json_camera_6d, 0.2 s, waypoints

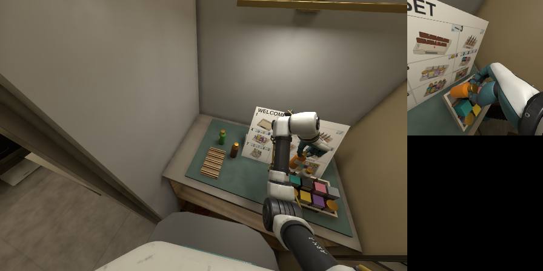R 447 82 603, 4 74 68, 99 -12 7, 18, tips 15 29 124, 24 62 126, 6 61 125, -10 42 56, -22 41 51. Base. Camera 718, 0 -66 -75
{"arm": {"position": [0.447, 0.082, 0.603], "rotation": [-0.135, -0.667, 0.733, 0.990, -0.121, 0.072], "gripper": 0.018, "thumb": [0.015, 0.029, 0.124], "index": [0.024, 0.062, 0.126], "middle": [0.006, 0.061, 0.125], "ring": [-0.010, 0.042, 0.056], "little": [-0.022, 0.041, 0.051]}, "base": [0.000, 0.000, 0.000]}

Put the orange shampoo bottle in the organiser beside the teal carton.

{"arm": {"position": [0.449, 0.115, 0.612], "rotation": [-0.044, -0.621, 0.782, 0.999, -0.027, 0.035], "gripper": 0.003, "thumb": [0.016, 0.040, 0.121], "index": [0.023, 0.056, 0.124], "middle": [0.006, 0.057, 0.123], "ring": [-0.011, 0.042, 0.056], "little": [-0.021, 0.041, 0.051]}, "base": [0.000, 0.000, 0.000]}
